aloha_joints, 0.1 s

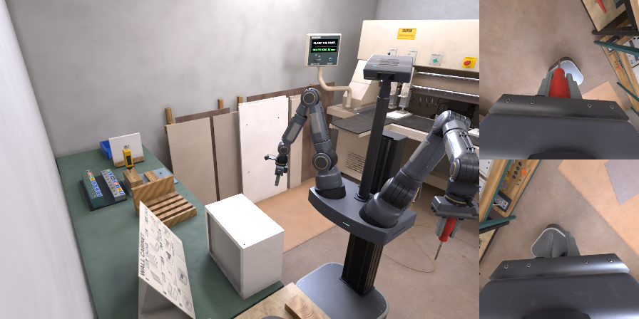R joints 68 4 9 138 -19 16 1, 200 -418 72, 13 -4 -99, -70 -71 -6, 24. L joints 20 -11 -13 98 -19 82 13, 261 460 323, 0 0 -100, 71 -71 0, 27. Torso joints 577. Base. Camera 1226 705 946, -51 -75 -43, -83 56 -1
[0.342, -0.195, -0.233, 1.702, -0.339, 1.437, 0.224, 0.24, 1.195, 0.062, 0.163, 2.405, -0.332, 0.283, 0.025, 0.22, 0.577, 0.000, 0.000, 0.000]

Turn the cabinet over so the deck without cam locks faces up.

[0.342, -0.195, -0.233, 1.701, -0.339, 1.438, 0.224, 0.00, 1.099, 0.131, 0.161, 2.417, -0.309, 0.102, 0.097, 0.22, 0.577, 0.000, 0.000, 0.000]
